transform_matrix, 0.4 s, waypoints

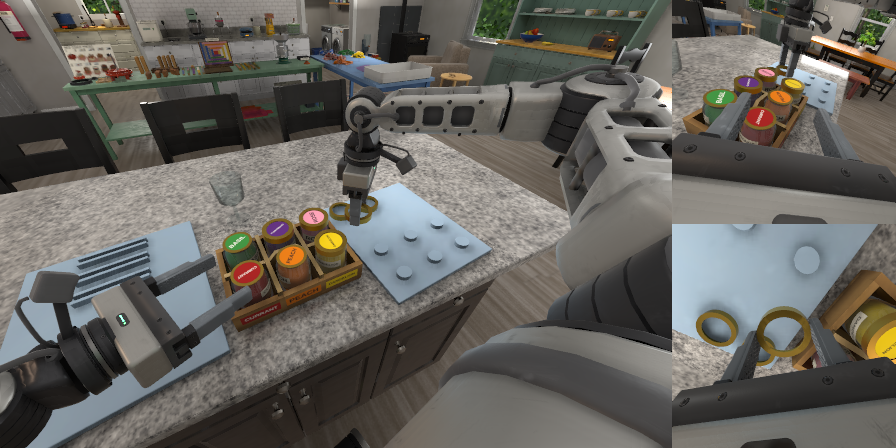R 438 -340 77, 0 0 -100, -63 78 0, 60. L 368 -44 139, 26 -96 -14, -97 -26 0, 77. Base. Head -35 42. Camera 109 -48 425, 61 -43 -66, -58 -82 0
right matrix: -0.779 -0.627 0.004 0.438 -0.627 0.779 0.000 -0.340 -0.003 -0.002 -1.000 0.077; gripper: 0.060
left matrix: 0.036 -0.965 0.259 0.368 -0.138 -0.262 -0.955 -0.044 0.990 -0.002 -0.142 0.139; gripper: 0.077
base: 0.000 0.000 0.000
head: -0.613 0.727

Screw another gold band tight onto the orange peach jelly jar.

right matrix: -0.567 -0.824 -0.002 0.430 -0.824 0.567 0.005 -0.300 -0.003 0.005 -1.000 0.114; gripper: 0.045
left matrix: 0.035 -0.965 0.259 0.367 -0.134 -0.261 -0.956 -0.044 0.990 -0.002 -0.139 0.139
base: 0.000 0.000 0.001
